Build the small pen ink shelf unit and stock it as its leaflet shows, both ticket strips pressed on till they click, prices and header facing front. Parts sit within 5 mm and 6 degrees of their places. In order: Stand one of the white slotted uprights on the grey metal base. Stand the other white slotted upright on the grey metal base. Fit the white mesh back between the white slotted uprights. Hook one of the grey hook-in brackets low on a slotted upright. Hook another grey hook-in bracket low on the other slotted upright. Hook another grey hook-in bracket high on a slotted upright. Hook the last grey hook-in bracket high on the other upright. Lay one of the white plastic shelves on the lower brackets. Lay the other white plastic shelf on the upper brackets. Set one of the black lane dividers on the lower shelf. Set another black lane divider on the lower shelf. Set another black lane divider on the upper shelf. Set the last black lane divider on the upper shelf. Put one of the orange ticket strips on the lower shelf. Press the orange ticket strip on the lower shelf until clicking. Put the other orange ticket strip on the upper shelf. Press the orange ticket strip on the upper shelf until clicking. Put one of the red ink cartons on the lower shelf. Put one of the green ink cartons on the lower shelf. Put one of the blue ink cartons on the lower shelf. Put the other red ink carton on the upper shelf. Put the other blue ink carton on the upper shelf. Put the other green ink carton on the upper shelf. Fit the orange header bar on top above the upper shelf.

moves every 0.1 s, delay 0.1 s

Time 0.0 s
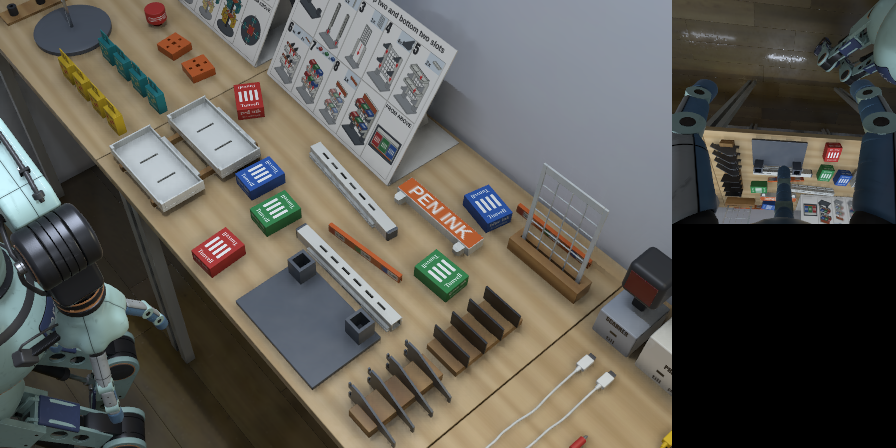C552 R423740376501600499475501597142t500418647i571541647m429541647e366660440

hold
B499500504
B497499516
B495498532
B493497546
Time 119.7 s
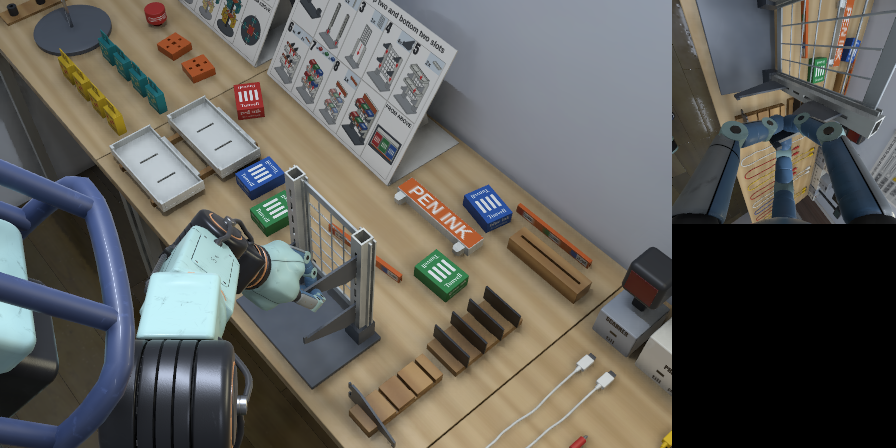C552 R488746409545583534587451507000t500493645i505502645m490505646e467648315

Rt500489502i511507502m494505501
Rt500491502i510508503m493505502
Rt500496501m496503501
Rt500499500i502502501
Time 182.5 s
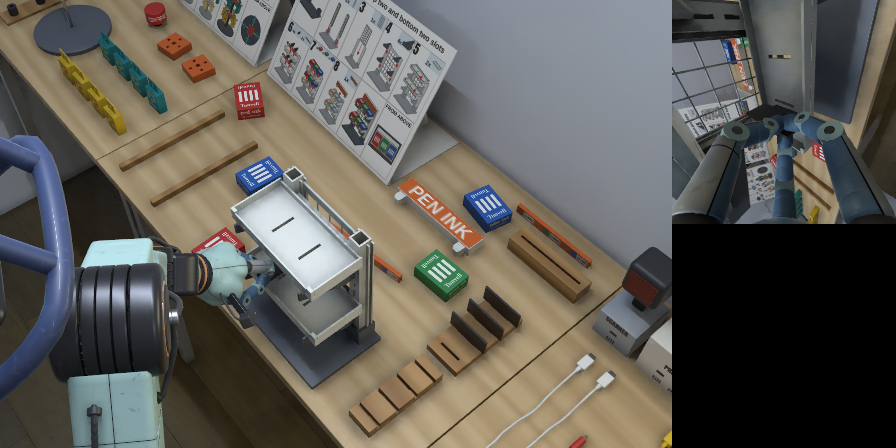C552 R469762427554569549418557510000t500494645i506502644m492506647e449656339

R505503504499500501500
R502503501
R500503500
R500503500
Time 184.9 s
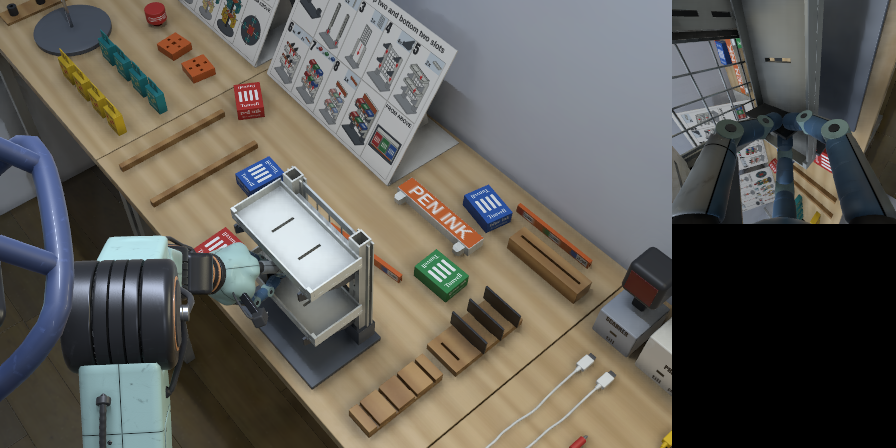C552 R472767430553570548418556510007t500489645i508503644m488508647e451659342

R500500500t500497501i505504502m498501500
R499497499t500496501i506506503m498500500
R497494498t500495501i508508503m497500500
R497493497i508507503m498500500
R497494497i503502501
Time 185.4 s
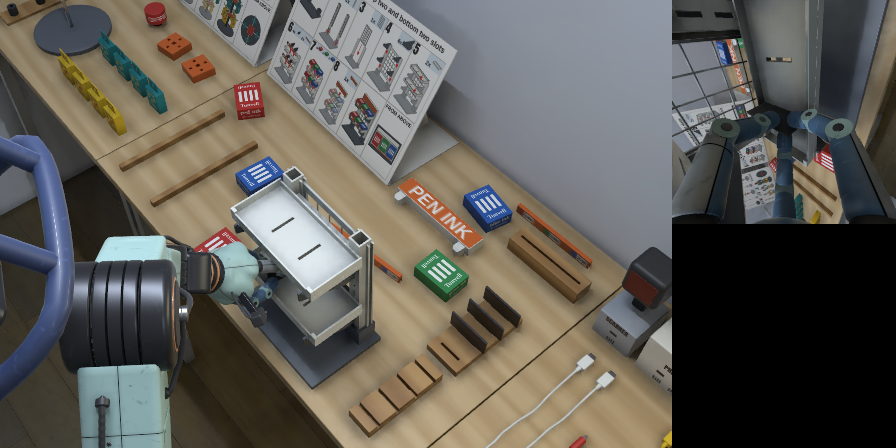C552 R472765429553570548418556510015t500485646i513507646m486509647e450658341

R494491494i500499500
R490487492
R490488492
R494492494
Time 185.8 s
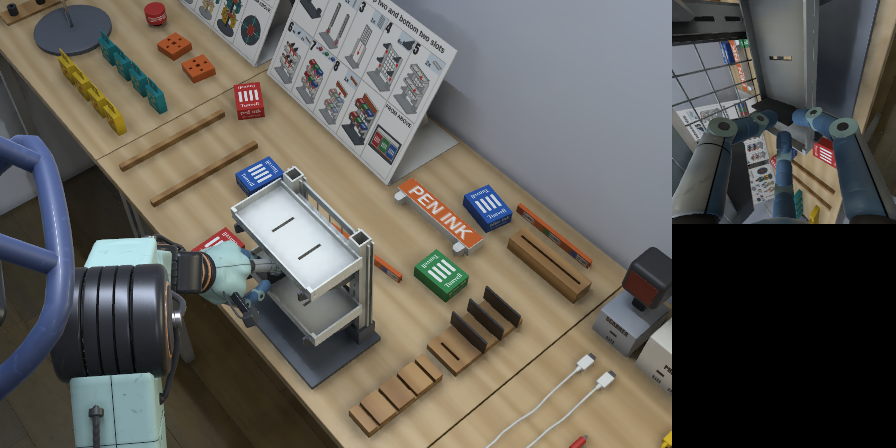C552 R470762427553570548418556510020t500483646i516510647m485509647e449655338

R497496497i499500500
R499498500
hold
hold
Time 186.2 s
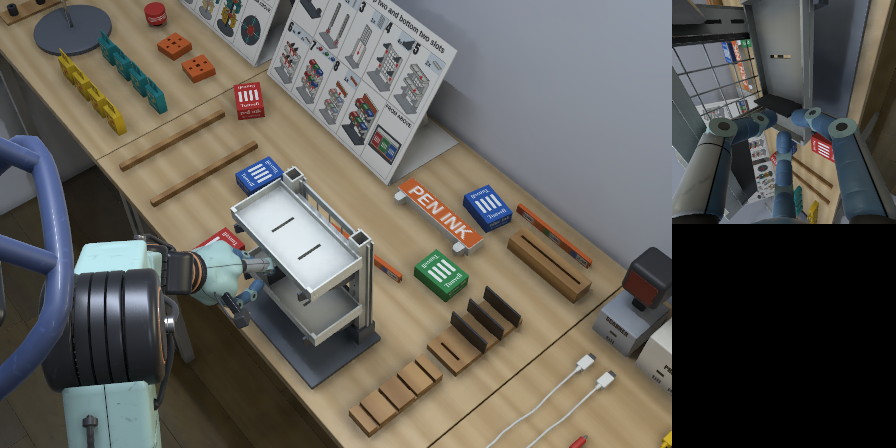C552 R467759425553570548418556510019t500483646i515509647m485509647e449654335

R496496494500501501500t500498501i501500500m499500500
R492493487500503501500
R490496475499508502500t500498500
R491503464498514503500
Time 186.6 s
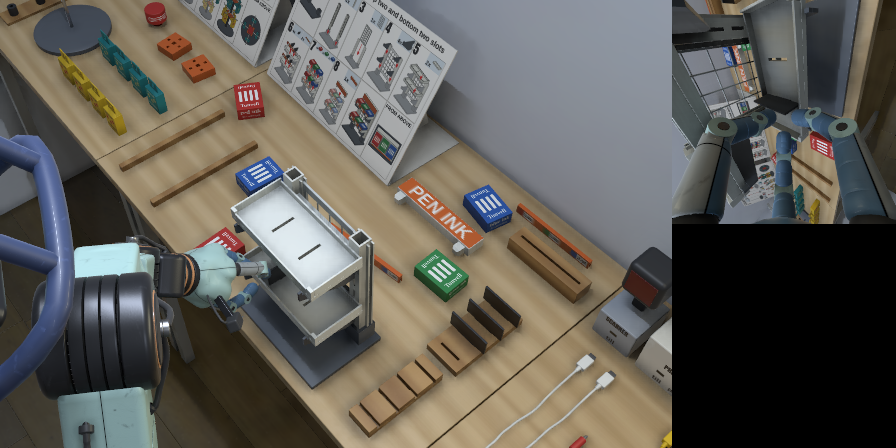C552 R465757422553570547417555512020t500482647i516509647m484509647e448652333

R494512455497520504500
R499519449497525504500
R502521445497527503500t500501500
R503522443497529503500
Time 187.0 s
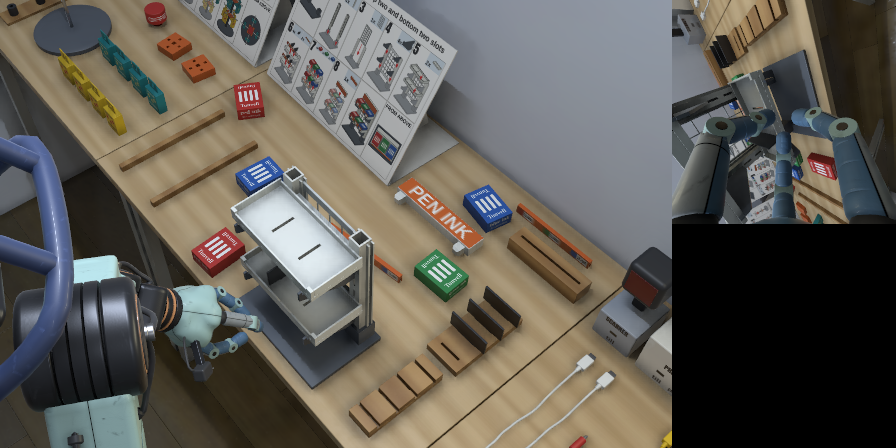C552 R463762403560574529421551533021t500481646i516509647m484509647e446650330

R504520444498532502500
R505517448499533501500
R506514457501533501500
R508510469504533502500
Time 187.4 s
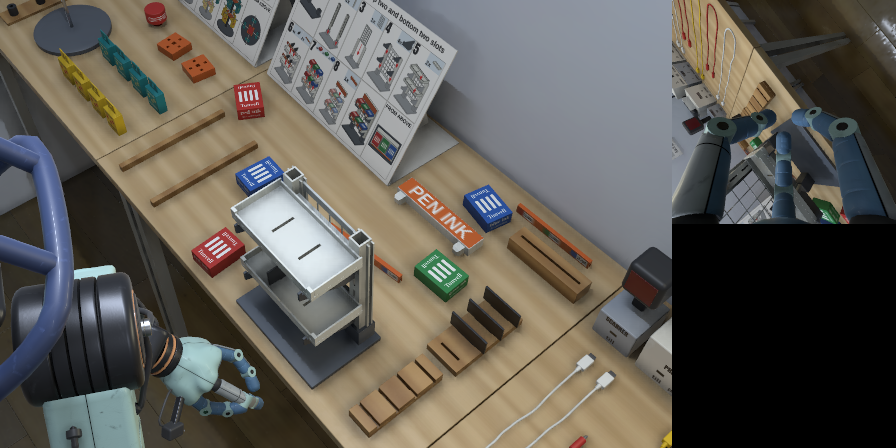C552 R465771376563577496445549568021t500482646i516509647m484509647e445652332

R513504485509533504500
R520498500512532504500
R529492508513532502500
R535488510513531500500
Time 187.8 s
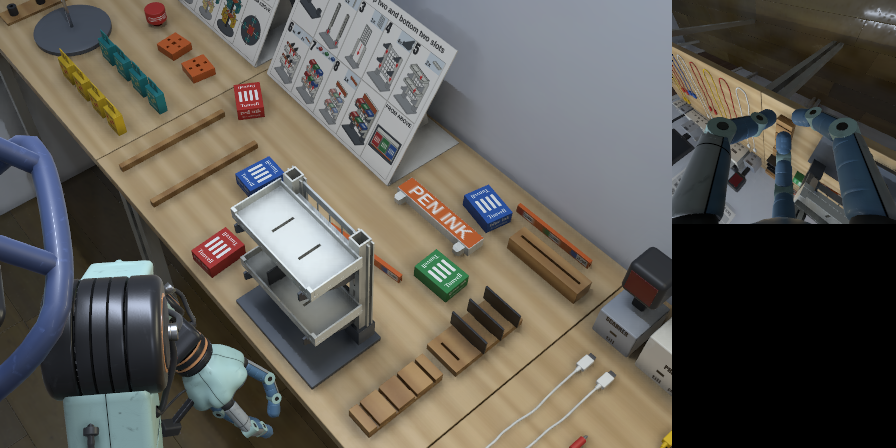C552 R472772370552583479483534592021t500482646i516509647m484509647e450652333

R540485506511532498500
R542484500509533496500
R541485494507533495500
R539486491506533494500
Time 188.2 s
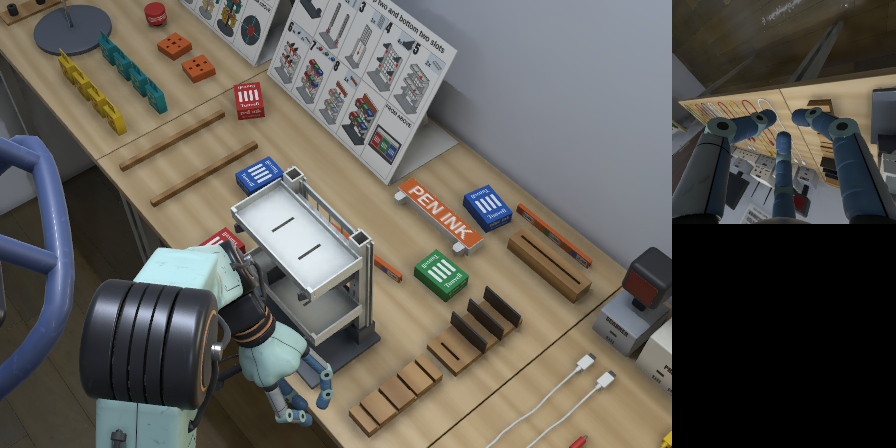C552 R488767372543585470526520594021t500482646i516509647m484509647e460651330

R536488490505533495500
R533491489504533496500
R530494490503533496500
R527496493503533497500
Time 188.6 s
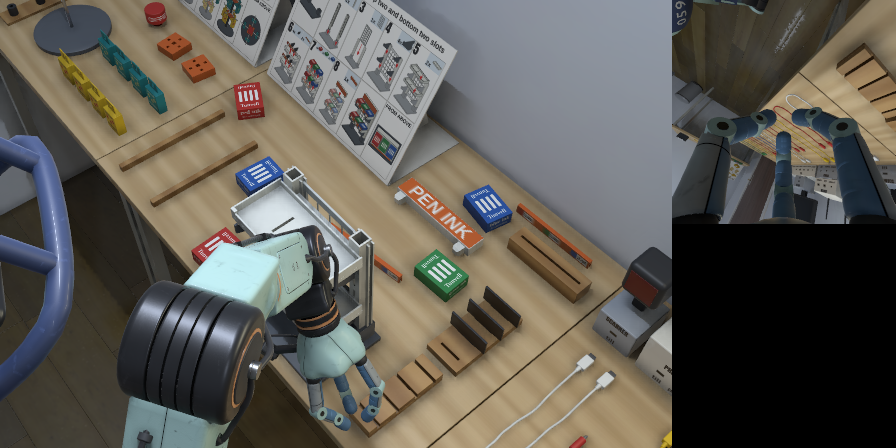C552 R505761367527586457575510566021t500482646i516509647m484509647e469652329

R525499496504534499500
R523502498504534500500
R521504503504533501500
R521506507505534503500
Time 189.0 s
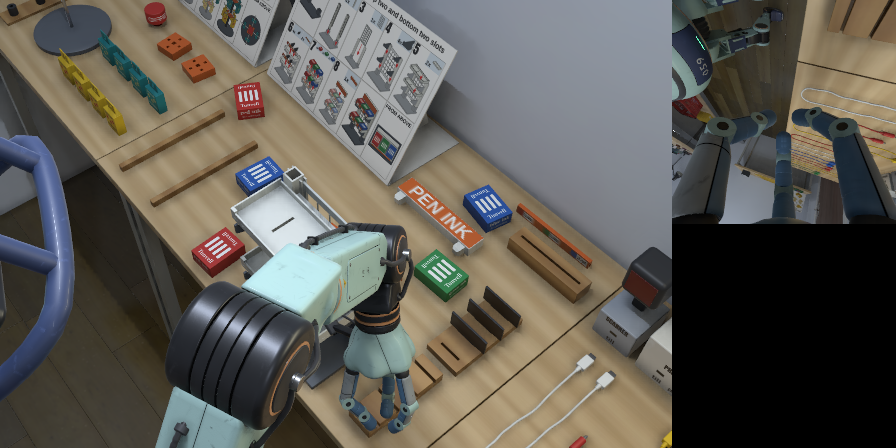C552 R515761365503589454598507520021t500482646i516509647m484509647e479656331

R521509511506533504500
R522511515507533504500
R524513520508533505500
R525514522508532506500
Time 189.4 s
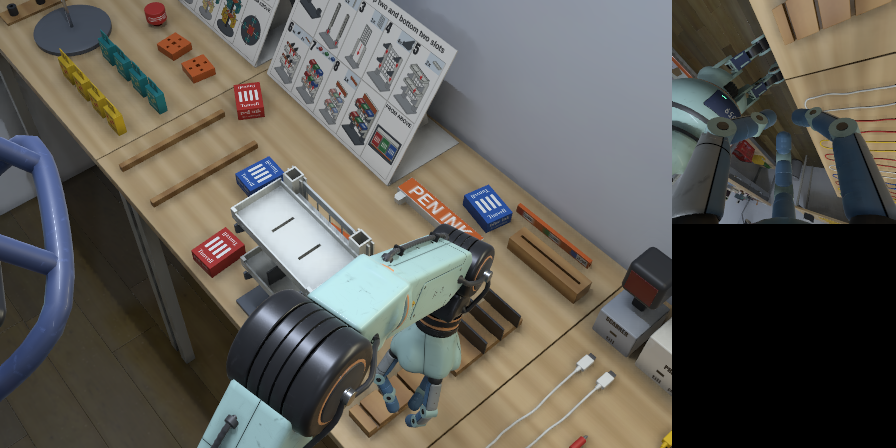C552 R523764371479591465596512475021t500482646i516509647m484509647e491663333

R528515525509532507500
R531514527510531508500
R535514527511531508500
R538515528512531508500
